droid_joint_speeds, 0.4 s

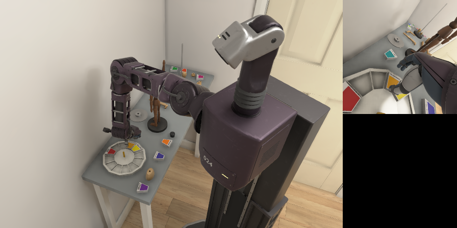R joints 37 84 -114 93 -121 54 9, 84 -531 50, 4 -9 -99, -89 -46 1, 50, tips 13 8 104, 20 70 105, 6 70 105, -8 34 56, -17 33 50. Torso joints 823. Base. Camera 493 254 1042, -46 -56 -69, -77 64 0

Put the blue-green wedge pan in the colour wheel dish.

[-0.08, 0.09, -0.01, -0.24, 0.29, -0.20, -0.07, 0.34, 0.000, 0.000, 0.000, 0.000, 0.000, 0.000, 0.000, 0.000, 0.000, 0.000, 0.000, 0.000, 0.000, 0.000, 0.000, 0.000, 0.000, 0.000, 0.000]
